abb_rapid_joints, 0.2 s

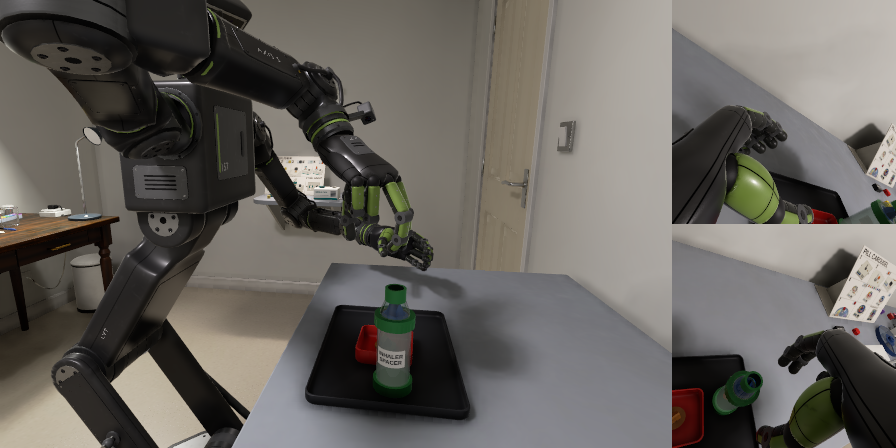R joints 121 64 -116 133 64 -91 108, 416 -290 226, 3 1 -100, 78 -63 2, 67, tips 15 6 124, 23 88 125, 6 88 125, -10 42 64, -22 40 57. L joints 20 35 -48 107 29 -11 95, 474 -3 123, 11 -98 -15, -99 -11 0, 74, tips 15 -2 125, 21 -92 126, 4 -91 126, -12 -92 122, -27 -92 108. Torso joints 443. Base. Camera 435 -788 345, -13 97 -20, 99 14 0
T_ROB_R: MoveAbsJ [120.8,63.5,-116.4,133.2,63.7,-91.4,107.6], vmax, fine, tool0;
T_ROB_R: g_MoveTo 67.1;
T_ROB_R: Set_thumb [14.8,5.5,124.3];
T_ROB_R: Set_index [23.4,87.7,125.3];
T_ROB_R: Set_middle [6.1,87.6,125.3];
T_ROB_R: Set_ring [-10.1,41.6,63.5];
T_ROB_R: Set_little [-22.0,39.9,57.4];
T_ROB_L: MoveAbsJ [20.0,35.3,-47.5,107.2,28.6,-10.6,94.7], vmax, fine, tool0;
T_ROB_L: g_MoveTo 74.2;
T_ROB_L: Set_thumb [15.0,-2.2,124.5];
T_ROB_L: Set_index [20.9,-91.8,125.5];
T_ROB_L: Set_middle [4.0,-91.2,125.6];
T_ROB_L: Set_ring [-12.4,-91.9,121.5];
T_ROB_L: Set_little [-27.0,-91.6,108.3];
Set_torso [443.4];
Set_base [0.0,0.0,0.0];

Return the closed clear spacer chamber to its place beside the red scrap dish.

T_ROB_R: MoveAbsJ [122.3,64.3,-115.2,136.0,65.9,-93.7,108.4], vmax, fine, tool0;
T_ROB_R: g_MoveTo 66.3;
T_ROB_R: Set_thumb [14.6,5.7,124.3];
T_ROB_R: Set_index [23.3,87.6,125.4];
T_ROB_R: Set_middle [6.1,87.3,125.3];
T_ROB_R: Set_ring [-9.9,40.8,64.5];
T_ROB_R: Set_little [-22.0,40.0,57.5];
T_ROB_L: MoveAbsJ [20.1,35.3,-47.6,107.0,28.7,-10.6,94.7], vmax, fine, tool0;
T_ROB_L: Set_thumb [15.1,-2.4,124.7];
T_ROB_L: Set_index [20.5,-91.7,125.6];
T_ROB_L: Set_middle [4.0,-90.5,125.6];
T_ROB_L: Set_ring [-12.2,-92.2,121.8];
T_ROB_L: Set_little [-27.1,-93.3,107.4];
Set_base [-0.1,-0.1,0.0];
